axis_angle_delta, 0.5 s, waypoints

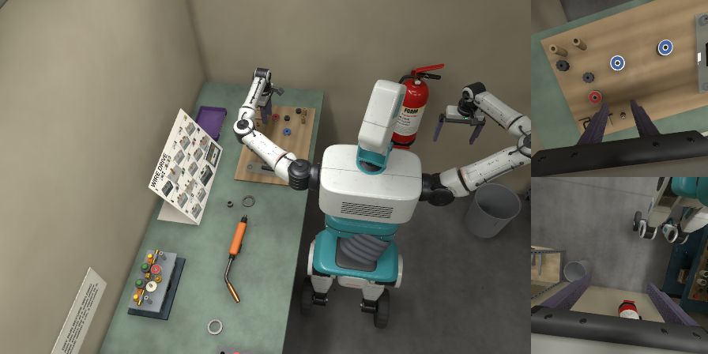R 382 -336 219, 0 0 -100, 0 100 0, 128. L 536 469 85, -1 -1 -100, -99 15 1, 50. Base. Camera -839 111 1600, 55 16 -82, 18 -98 -7

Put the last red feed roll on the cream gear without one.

right position: 0.0 0.0 0.0
left position: 6.3 -2.6 -2.8; rotation: 0.29 -0.37 0.88 1.5
base: 0.0 0.0 0.0
